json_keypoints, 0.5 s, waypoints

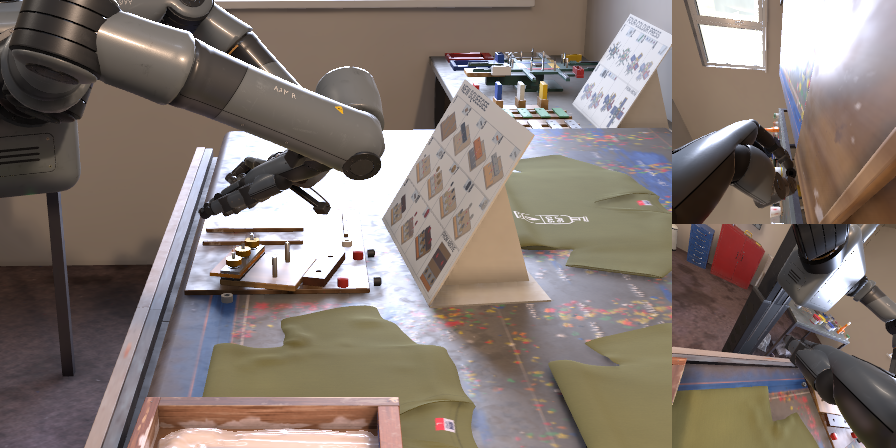R 321 -350 191, -2 4 -100, -50 86 5, 28, tips 58 103 74, 33 143 96, 6 153 101, -22 145 97. L 451 286 40, -70 34 -63, -27 -94 -20, 2, tips 17 -33 123, 25 -59 125, 6 -44 66, -13 -42 59. Base. Camera -84 -1615 657, 35 88 -32, 93 -37 0
{"right": {"points": [323.7, -355.5, 310.6, 333.5, -371.1, 189.6, 309.1, -329.5, 191.8], "thumb": [58.2, 103.2, 73.7], "index": [33.3, 142.9, 96.4], "middle": [5.6, 153.2, 101.1], "ring": [-21.9, 144.7, 96.9]}, "left": {"points": [534.9, 245.8, 115.6, 448.2, 275.9, 37.4, 454.2, 296.5, 41.8], "thumb": [17.1, -33.0, 123.4], "index": [24.6, -58.8, 125.0], "middle": [5.6, -44.0, 66.5], "ring": [-13.4, -41.8, 59.3]}, "base": [0.0, 0.0, 0.000]}

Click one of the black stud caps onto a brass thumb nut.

{"right": {"points": [323.7, -355.5, 310.5, 333.7, -371.3, 189.5, 309.1, -329.4, 191.8], "thumb": [58.7, 103.1, 73.7], "middle": [5.6, 154.1, 101.0], "ring": [-21.8, 144.6, 97.0]}, "left": {"points": [537.7, 246.8, 107.8, 450.3, 277.5, 30.8, 455.6, 296.4, 34.9], "thumb": [18.3, -37.5, 122.4], "index": [24.5, -54.4, 123.7], "middle": [5.6, -43.6, 67.8], "ring": [-13.5, -41.1, 60.5]}}
